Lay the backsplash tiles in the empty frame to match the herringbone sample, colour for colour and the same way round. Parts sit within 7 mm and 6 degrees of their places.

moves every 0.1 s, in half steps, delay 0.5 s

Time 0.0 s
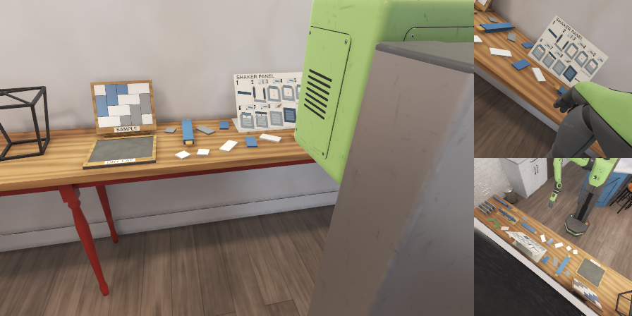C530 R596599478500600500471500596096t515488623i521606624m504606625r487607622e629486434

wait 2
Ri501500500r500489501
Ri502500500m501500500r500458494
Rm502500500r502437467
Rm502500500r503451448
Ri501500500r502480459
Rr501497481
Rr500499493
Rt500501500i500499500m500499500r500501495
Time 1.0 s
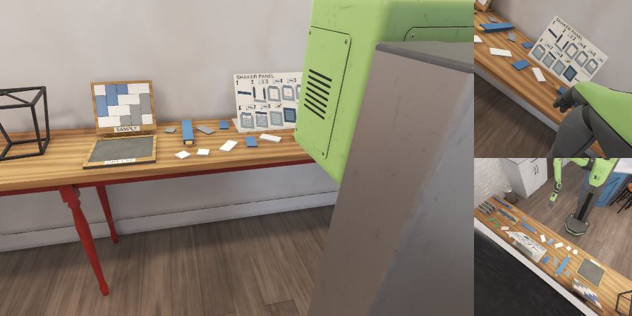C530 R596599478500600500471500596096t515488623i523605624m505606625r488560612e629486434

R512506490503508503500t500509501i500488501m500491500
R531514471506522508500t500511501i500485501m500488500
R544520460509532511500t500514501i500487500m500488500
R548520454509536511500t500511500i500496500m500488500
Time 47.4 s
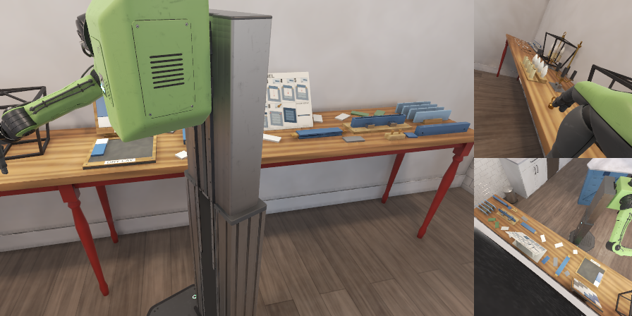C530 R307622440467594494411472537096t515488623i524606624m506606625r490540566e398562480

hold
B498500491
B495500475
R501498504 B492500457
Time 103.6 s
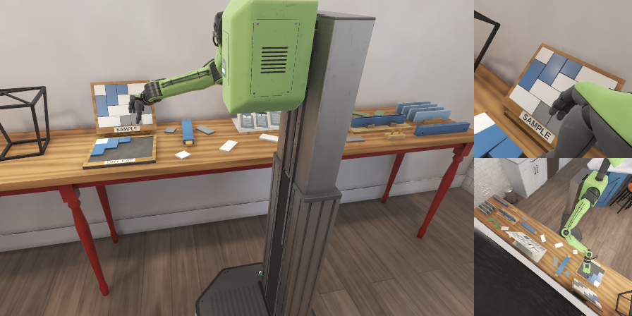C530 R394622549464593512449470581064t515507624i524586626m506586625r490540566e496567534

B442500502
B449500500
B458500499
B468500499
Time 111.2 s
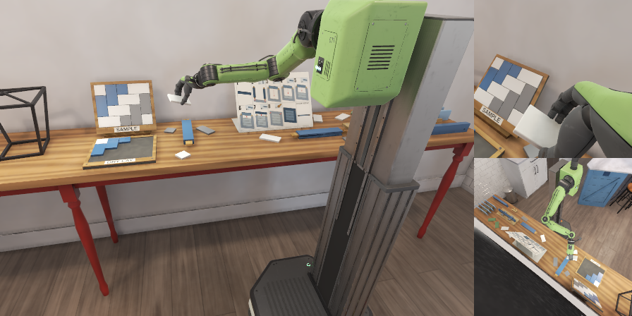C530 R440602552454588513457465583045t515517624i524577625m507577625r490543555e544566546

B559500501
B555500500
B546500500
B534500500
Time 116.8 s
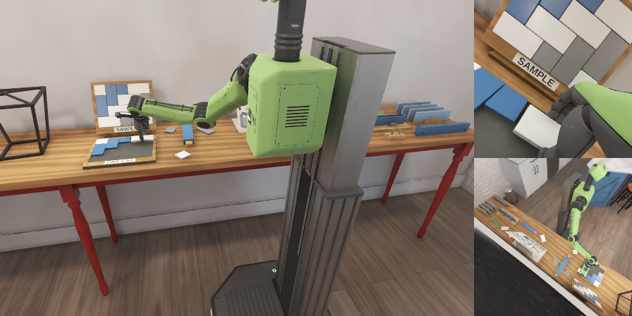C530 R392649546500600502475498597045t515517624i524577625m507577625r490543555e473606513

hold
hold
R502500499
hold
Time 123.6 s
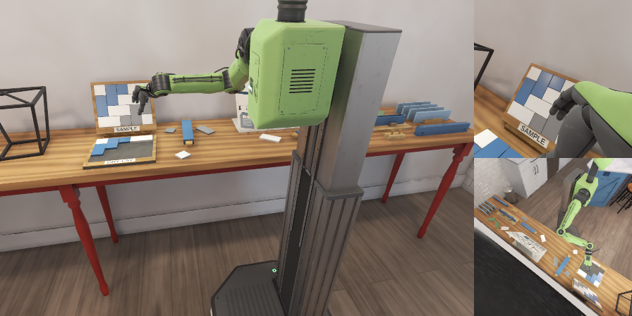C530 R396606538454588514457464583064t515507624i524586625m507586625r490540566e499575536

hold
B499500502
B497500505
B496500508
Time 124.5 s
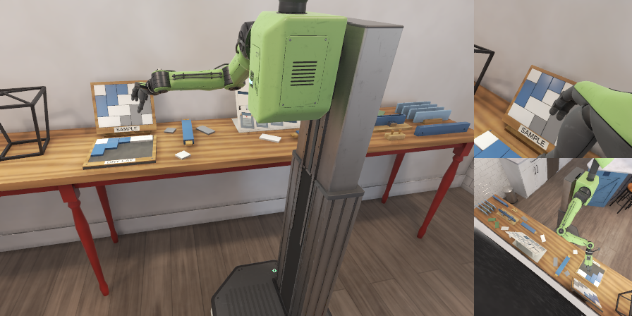C530 R395605537454588513456464582064t515507624i524586625m507586625r490540566e499573535

B467500500
B461500500
B455500500
B450500500
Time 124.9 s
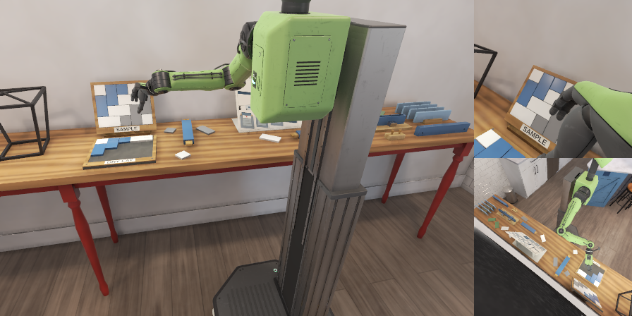C530 R397605536454588513455464582064t515507624i524586625m507586625r490540566e503573536

B445500500
B440500501
B436500501
B433500501
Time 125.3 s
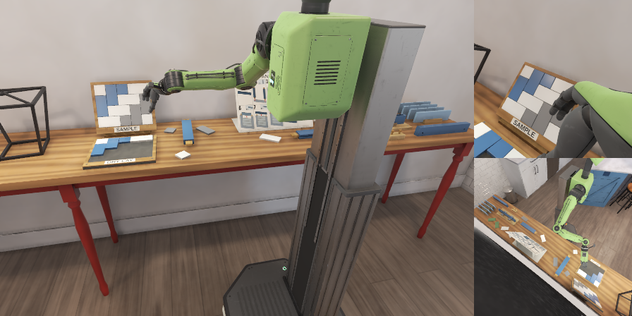C530 R412605540454588513455464582064t515507624i524586625m507586625r490540566e518573540

B430500500
B428500500
B427500500
B427500501
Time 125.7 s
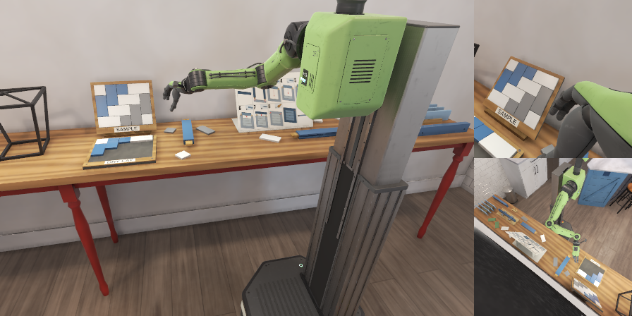C530 R435605546454588513455464582064t515507624i524586625m507586625r490540566e543573546

B427500501
B428500501
B430500500
B433500500
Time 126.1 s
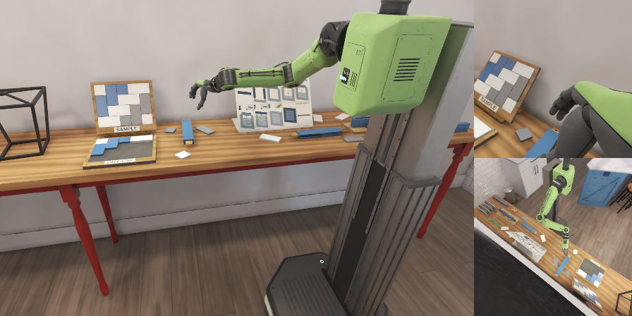C530 R465605553454588513455464582064t515507624i524586625m507586625r490540566e572573553

B435500500
B439500501
B444500501
B449500500
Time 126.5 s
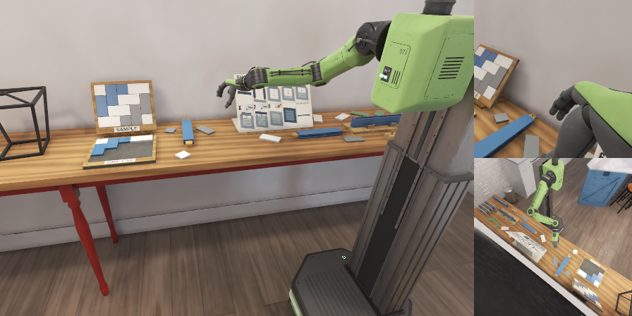C530 R495605560454588513455464582064t515507624i524586625m507586625r490540566e602573561

B454500500
B460500500
B466500500
B473500500
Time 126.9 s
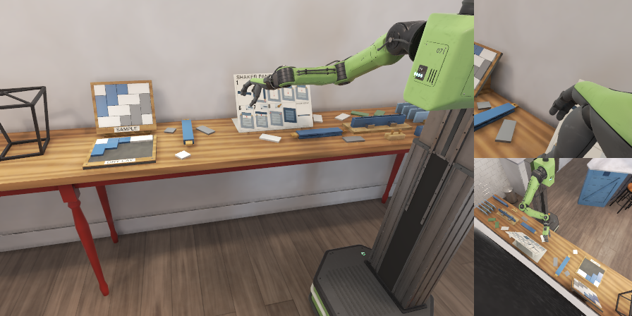C530 R521605567453588513455464582064t515507624i524586625m507586625r490540566e628573567

B480500501
B488500501
B495500499
B494500490
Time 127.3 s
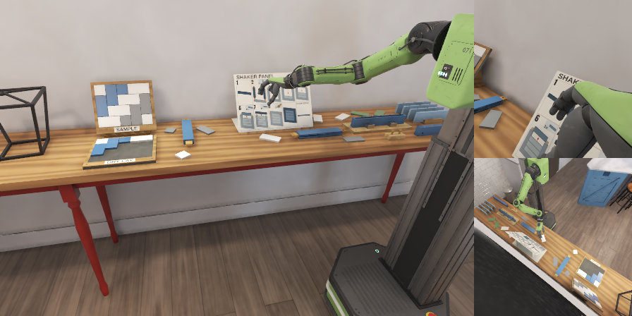C530 R540605571453588513455464582064t515507624i524586625m507586625r490540566e645573572

B487500473
B478501456
R512496505 B472501445
B471501445
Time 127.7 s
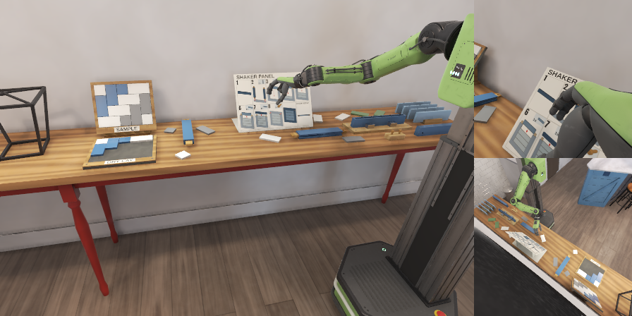C530 R547605573453588512455464582064t515507624i524586625m507586625r490540566e651573573

B476501454
B485500471
hold
R492502496
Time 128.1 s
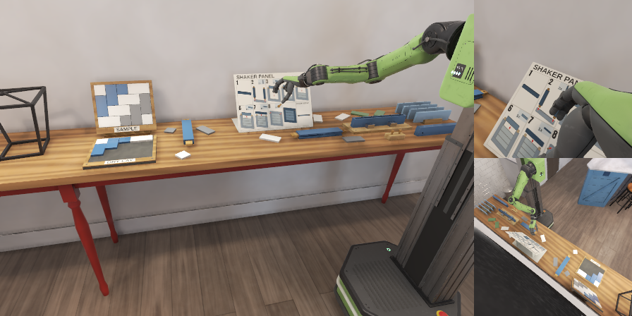C530 R563605588455588517463464586064t515507624i524586625m507586625r490540566e671573580

R493500498
hold
hold
hold
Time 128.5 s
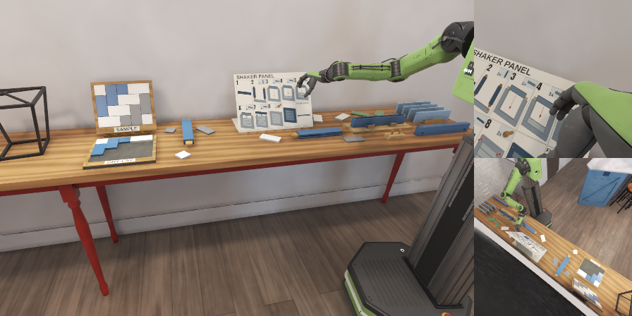C530 R588605605457587522473464589064t515507624i524586625m507586625r490540566e689573583

hold
hold
R492502494503484503500
R487504485507470505500
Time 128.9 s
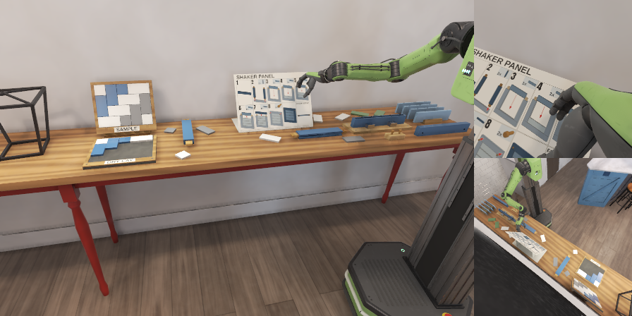C530 R586605604457588522472464589064t515507624i524586625m507586625r490540566e688573583

R486506478507462505500
R486508475504462505500
R488510471503462503500
R492512465501462502500
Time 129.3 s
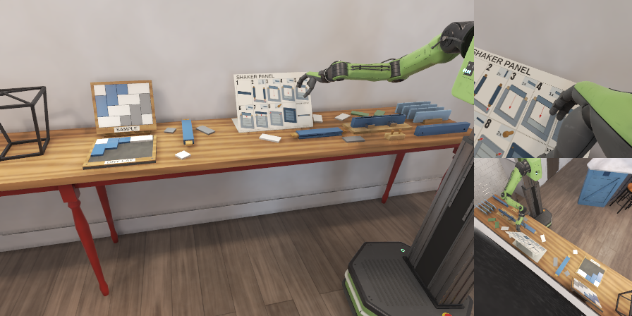C530 R586605604457588521471464589064t515507624i524586625m507586625r490540566e689572584

R496510461500462500500
R499510462498462501500
R503510461497462500500
R508512459496462498500
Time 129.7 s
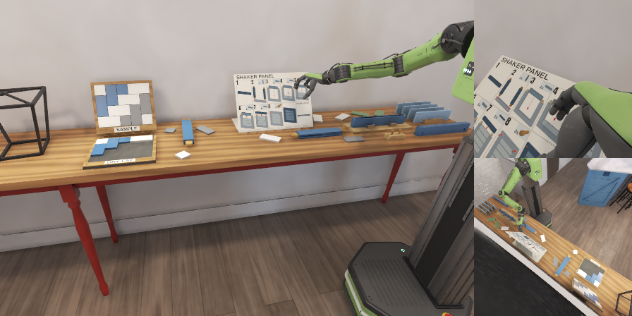C530 R583606599449585512450459577064t515507624i524586625m507586625r490540566e693566588

R511512457496462498500
R515512459495462497500
R520514462493462495500
R523514465495462494500
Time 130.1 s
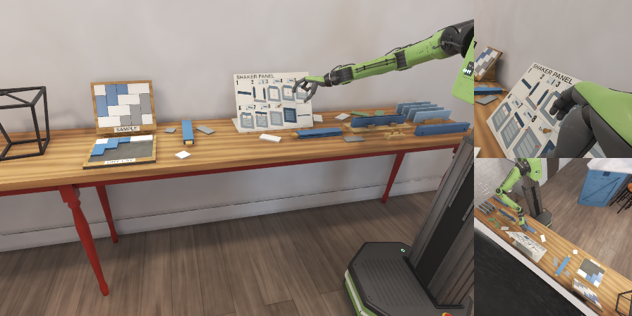C530 R582608590447585497431459559064t515507624i524586625m507586625r490540566e695558591

R528516468494464492500
R535518473492464491500
R544522484490464488500
R550524497490466485500
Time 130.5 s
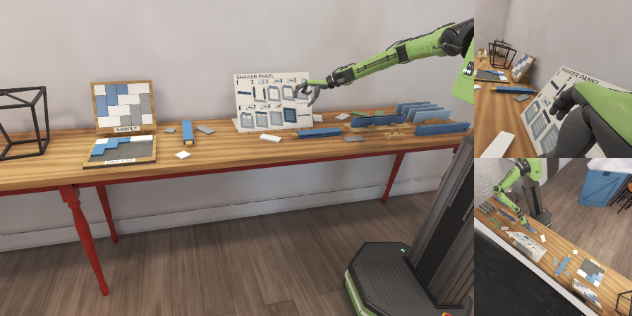C530 R584611581452586480416462539064t515507624i524586625m507586625r490540566e695551593

R559528520491470484500
R567532542493474482500
R570534564496484483500
R565532576500494484500
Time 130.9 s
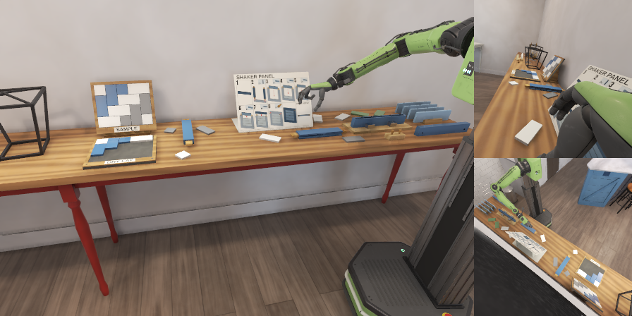C530 R592615574465587464406469516064t515507624i524586625m507586625r490540566e693544595

R558530584504502486500
R555528587508506488500
R555526587509510489500
R555526587511512491500
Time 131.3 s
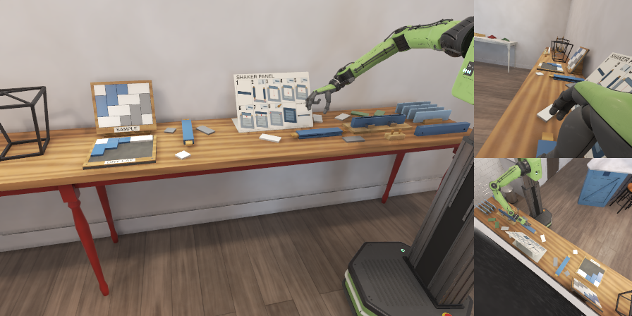C530 R606622579484587454402481498064t515507624i524586625m507586625r490540566e692539596

R558526584512514492500
R561526582513516491500
R566524581513518491500
R569522578513518491500
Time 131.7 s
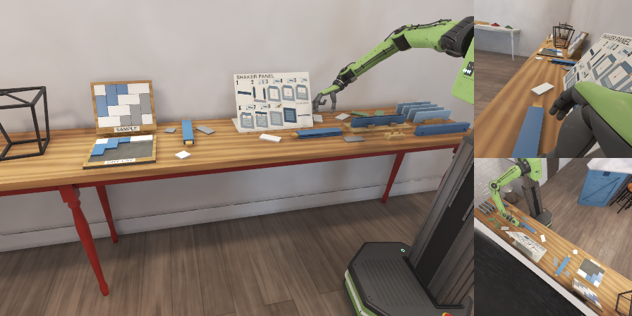C530 R619628598491590457400490500064t515507624i524586625m507586625r490540566e693540596

R572522573513518491500
R575520570513516491500
R577520566513516491500
R573516559513516491500
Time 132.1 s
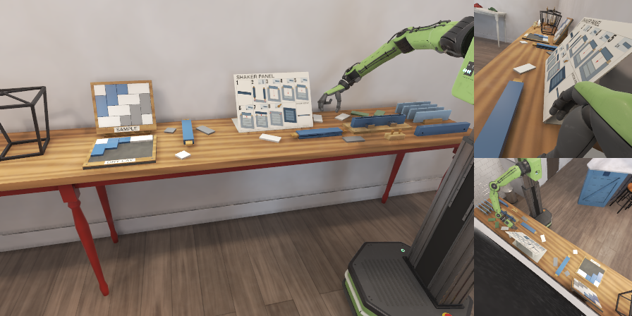C530 R631634616493594466401496510064t515507624i524586625m507586625r490540566e697543595

R564514545511514491500
R550510534508510494500
R528504518
R508500506502502499500
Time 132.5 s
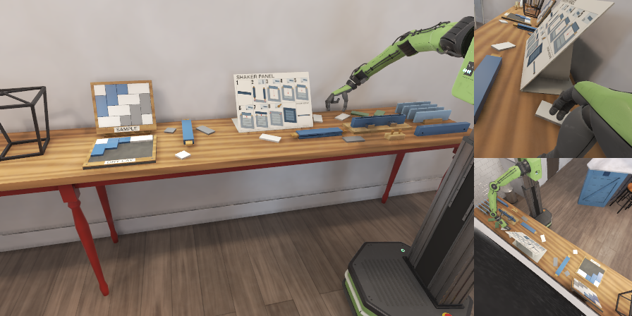C530 R647639633495597476403500523064t515507624i524586625m507586625r490540566e702546594

hold
R499500498
R500502500500502500500
R498510501500514494500
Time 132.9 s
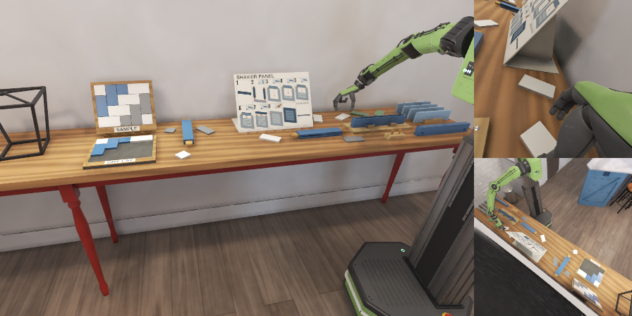C530 R660641642498598483405503532064t515507624i524586625m507586625r490540566e706548593

R497518503501528489500
R495520504504534486500
R495520504507534486500
R497520503511534488500
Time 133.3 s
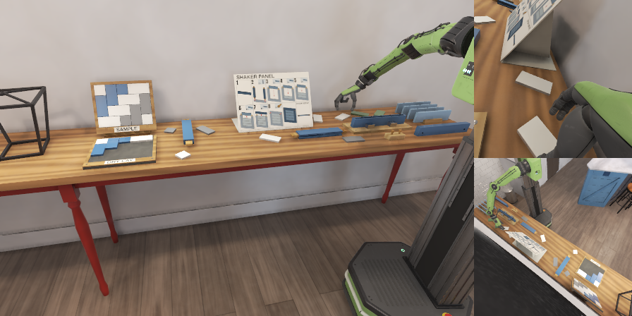C530 R660641642498599483405504532064t515507624i524586625m507586625r490540566e706548594

R498522501515532493500
R502528499518526500500
R502534496522518505500
R502524496515510506500
